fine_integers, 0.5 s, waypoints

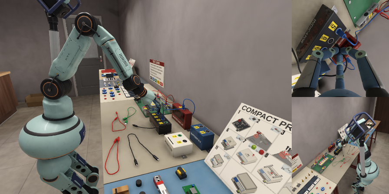R 542 -87 125, 67 17 -72, 69 20 69, 5, tips 0 -13 146, 8 3 145, -9 2 145. Base. Camera 236 -915 499, 25 91 -33, 96 -27 -1
54169,-8749,12472,15379,20306,7979,489,0,-1314,14643,827,329,14501,-896,248,14515,0,0,0

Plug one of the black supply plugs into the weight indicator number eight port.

54823,-8996,10729,15009,20602,6655,0,0,-1312,14638,69,189,14154,-171,205,14177,6,18,0
